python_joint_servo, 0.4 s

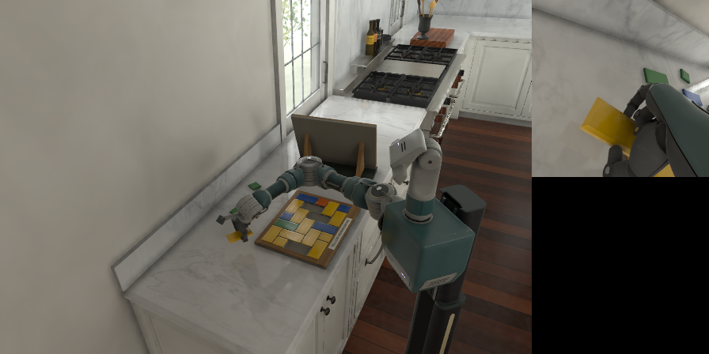R joints 73 69 -72 103 -128 105 -72, 507 -413 67, -1 5 -100, 17 -98 -5, 25, tips 17 20 107, 16 75 107, 6 45 63, -10 43 56, -22 42 51. Torso joints 710. Base. Camera 660 753 1110, -19 -81 -55, -96 27 -6
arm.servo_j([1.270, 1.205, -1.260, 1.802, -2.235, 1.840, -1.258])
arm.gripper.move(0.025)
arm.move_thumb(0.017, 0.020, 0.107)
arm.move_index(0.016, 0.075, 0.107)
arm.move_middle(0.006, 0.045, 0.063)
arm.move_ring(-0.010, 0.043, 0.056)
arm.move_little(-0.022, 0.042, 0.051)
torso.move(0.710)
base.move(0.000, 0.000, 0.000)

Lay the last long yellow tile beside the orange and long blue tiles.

arm.servo_j([1.208, 1.405, -1.233, 1.962, -2.114, 1.949, -1.042])
arm.gripper.move(0.010)
arm.move_thumb(0.017, 0.033, 0.103)
arm.move_index(0.018, 0.062, 0.102)
arm.move_ring(-0.011, 0.043, 0.056)
arm.move_little(-0.021, 0.041, 0.051)
